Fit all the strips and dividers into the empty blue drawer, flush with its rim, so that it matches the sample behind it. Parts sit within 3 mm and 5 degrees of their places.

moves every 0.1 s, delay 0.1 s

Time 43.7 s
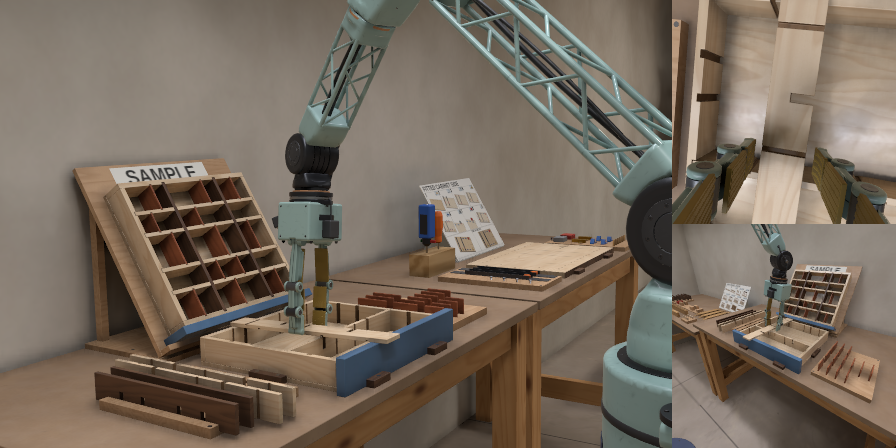C507 R483594645494599484556517581068e538422597

R502497504482501512500
R501498503482501513500
R501498501482501513500
R501499501483501513500
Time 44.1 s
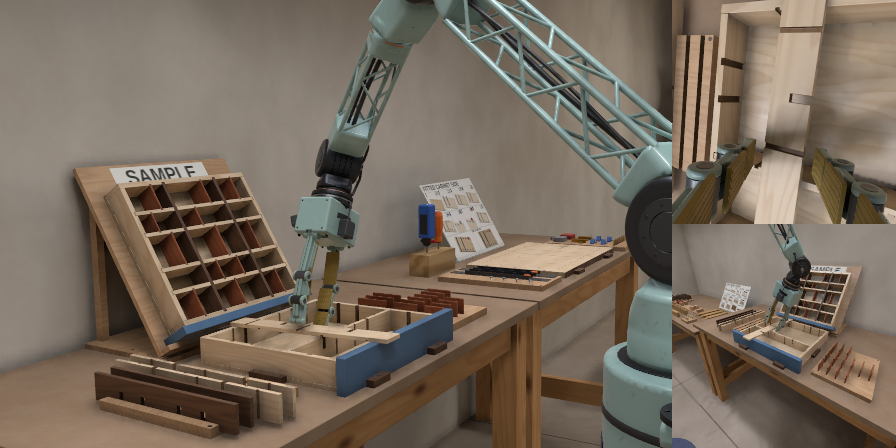C507 R484592646479590461551544574068e546429610

R501500501483501513500
R501501501482501513500
R501502500482501513500
R501502500483501513500
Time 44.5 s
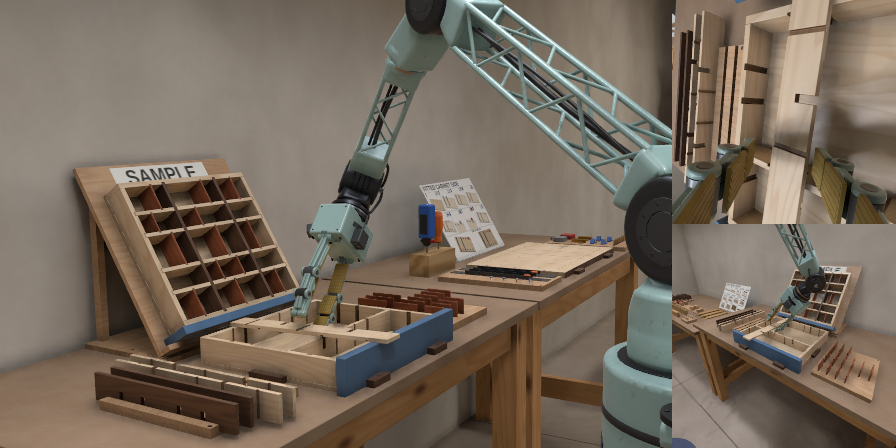C507 R484592647465574442543567560068e551440624

R501502500484501512500
R501502500486501510500
R500502500489501508500
R500501499493501505500
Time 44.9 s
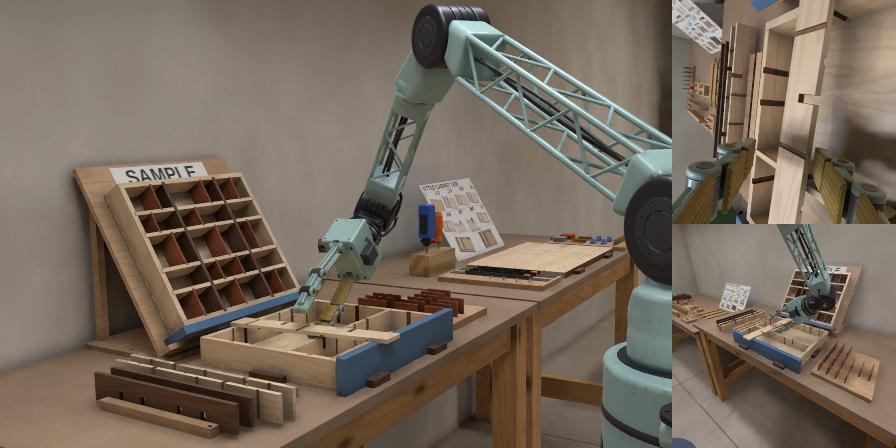C507 R485592647456555429533583545068e555455635

R500502499496500502500
R501500499498500501500
hold
R500500500
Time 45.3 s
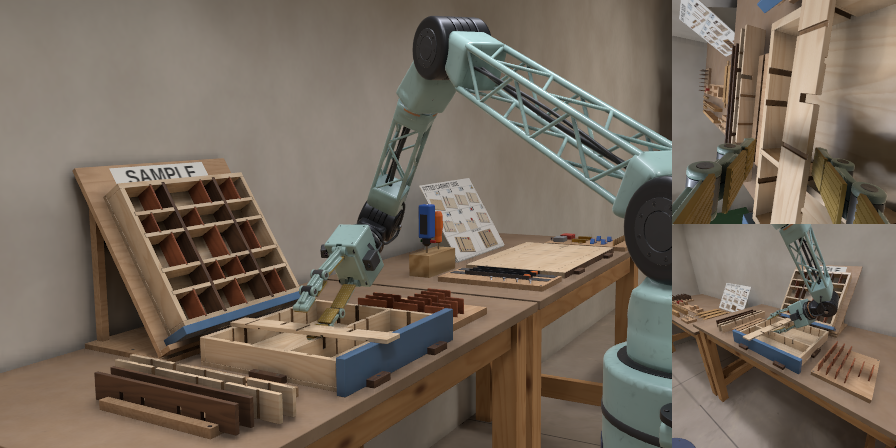C507 R485593647454550427530586540068e556460639

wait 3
R500500500500500500460
R500500500500500500460
R500500500500500500460
R500500500500500500460
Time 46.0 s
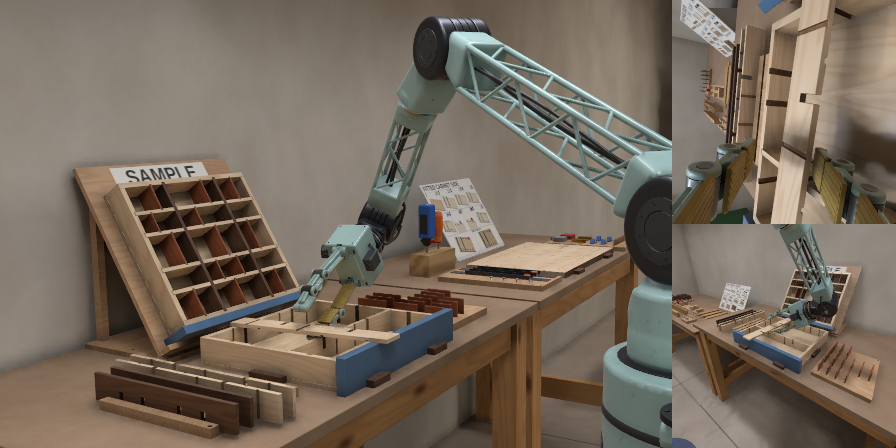C507 R485592647454550427530586540067e556460639

R500500500500500500460
R500500500500500500460
hold
hold
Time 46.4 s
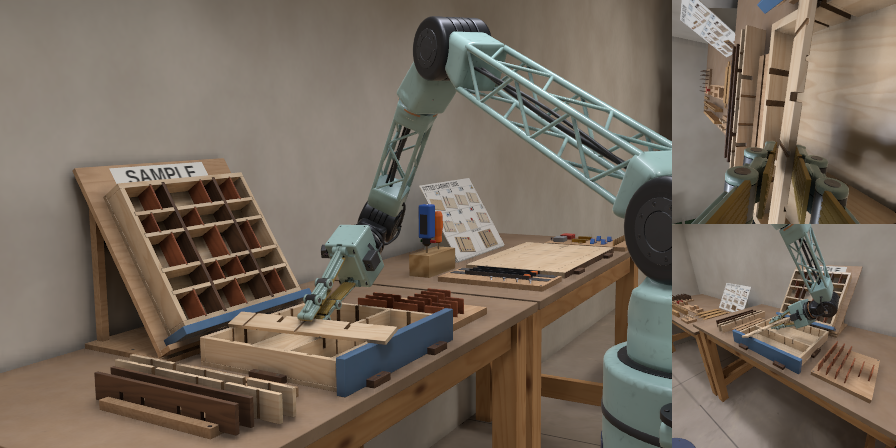C507 R485592647454550427530586540012e556460639

hold
hold
hold
hold
